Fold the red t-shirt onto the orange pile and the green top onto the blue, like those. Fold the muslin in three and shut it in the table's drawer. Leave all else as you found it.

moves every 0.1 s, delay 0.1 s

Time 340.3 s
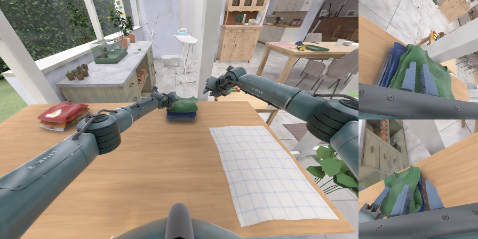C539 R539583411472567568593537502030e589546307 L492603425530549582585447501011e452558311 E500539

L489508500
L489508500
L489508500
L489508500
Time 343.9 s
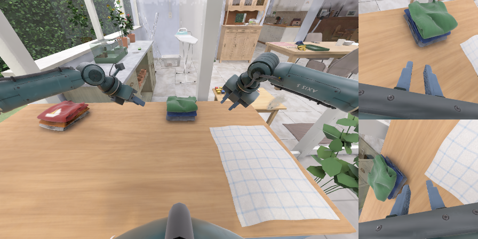C539 R553577367488589544568540438033e613536291 L458578373545578543579487440023e388534289 E500539

R507501468490511504500 L490500465498515508500e486494484
R507501468491511504500 L490500465498515508500e487495484
R506502469491511504500 L490502466498515507504
R506501469490511504500 L490501466498515507500
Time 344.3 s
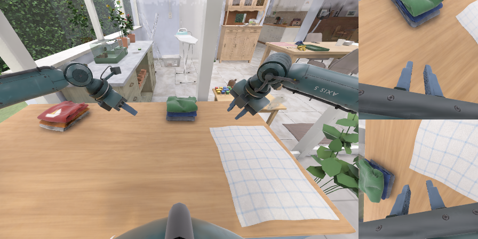C539 R556578353489593534553534423033e618536286 L453578358544584530564494424026e382533282 E500539

R506501468490511504500 L490500466498515508500
R506501468491511504500 L490500466498515508500
R507501468491511504500 L489500466499515508500
R506501468490511504500 L489500466499515508500
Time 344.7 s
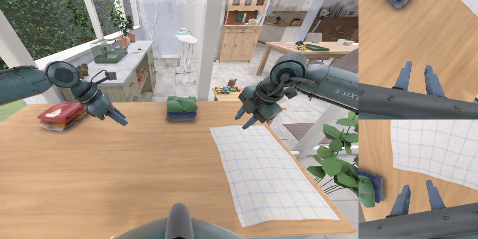C539 R559578339488597523537526411033e623536280 L449578343539590519546499411027e378533276 E500539

R506501468490511504500 L489500466498514508503e493496487
R506501469491512504500 L489501466498514508500e493496486
R506501469491512504500 L489501466498515508500e493498486
R505500468491511504500 L489500466498515508500e493500486
